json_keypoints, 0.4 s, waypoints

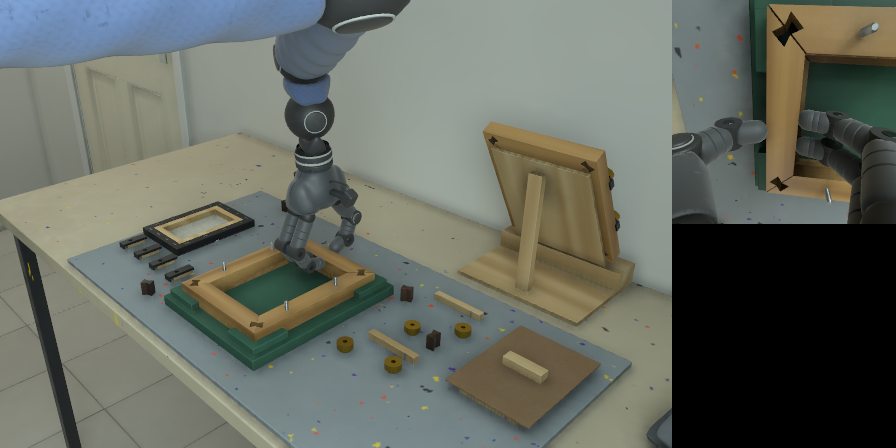R 832 -150 41, 9 1 -100, -100 1 -8, 29, tips 0 -29 158, 15 23 160, -15 23 160. Base. Camera 154 -921 614, 61 66 -44, 73 -68 -1
{"arm": {"points": [822.2, -150.5, 161.0, 856.9, -149.9, 43.5, 807.9, -149.4, 39.3], "thumb": [0.0, -28.6, 158.4], "index": [15.2, 23.0, 160.1], "middle": [-15.2, 23.2, 159.9]}, "base": [0.0, 0.0, 0.000]}

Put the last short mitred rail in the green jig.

{"arm": {"points": [807.6, -136.6, 191.0, 849.2, -136.4, 74.1, 786.4, -135.6, 68.8], "thumb": [0.0, -33.7, 158.5], "index": [15.2, 31.5, 160.1], "middle": [-15.2, 31.0, 159.9]}, "base": [0.1, 0.0, 0.000]}
